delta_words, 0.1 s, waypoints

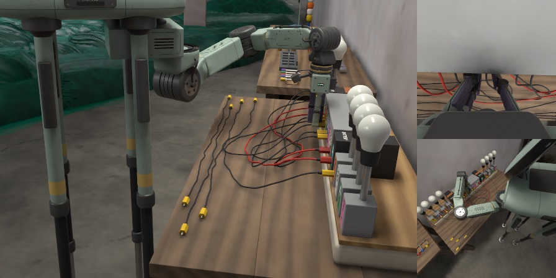R 339 483 1401, 0 100 0, -14 0 -99, 21. Base. Camera 588, 1 37 93, 100 -2 0

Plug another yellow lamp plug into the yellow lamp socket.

R left 7 up 25 away 5 tipaway 0 B500500500
